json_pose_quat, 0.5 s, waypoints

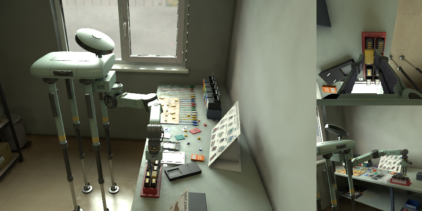R 552 -570 893, -1 0 -100, -100 1 1, 24. Base. Camera 639 -1603 1809, -6 89 -46, 100 6 0
{"arm": {"position": [0.552, -0.570, 0.893], "rotation": [0.002, 0.703, -0.711, -0.002], "gripper": 0.024}, "base": [0.000, 0.000, 0.000]}

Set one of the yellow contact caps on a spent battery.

{"arm": {"position": [0.551, -0.592, 0.878], "rotation": [0.002, 0.700, -0.714, 0.000], "gripper": 0.021}, "base": [-0.001, 0.001, 0.000]}
